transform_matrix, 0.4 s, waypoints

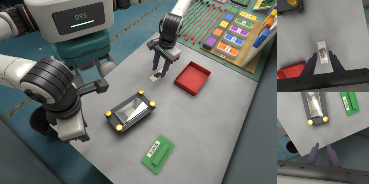R 558 -171 136, 0 0 -100, 98 -21 0, 32. L 408 249 33, 0 0 -100, -99 -16 0, 46. Base. Camera 763 -142 613, -43 34 -84, 53 85 7
right matrix: 0.212 0.977 0.002 0.558 0.977 -0.212 0.005 -0.171 0.005 0.001 -1.000 0.136; gripper: 0.032
left matrix: 0.157 -0.988 0.000 0.408 -0.988 -0.157 -0.001 0.249 0.001 0.000 -1.000 0.033; gripper: 0.046
base: 0.000 0.000 0.000

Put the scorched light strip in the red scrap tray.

right matrix: -0.135 0.991 0.002 0.559 0.991 0.135 -0.005 -0.175 -0.005 0.001 -1.000 0.137
left matrix: 0.162 -0.987 -0.001 0.408 -0.987 -0.162 -0.001 0.249 0.001 0.001 -1.000 0.032
